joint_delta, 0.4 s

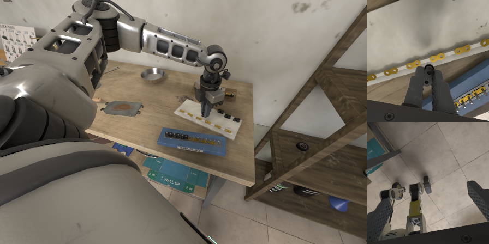R joints -25 127 35 114 -57 82 -140, 373 -279 235, 0 0 -100, 0 -100 0, 110. L joints 104 46 -115 101 -83 74 27, 452 217 70, 1 0 -100, -42 -91 0, 13. Torso joints 437. Base. Head 39 48. Camera 102 49 429, 53 42 -74, 62 -78 0

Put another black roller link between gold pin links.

R499499499501498498501500 L513551494642465501424487 T501 B500500500
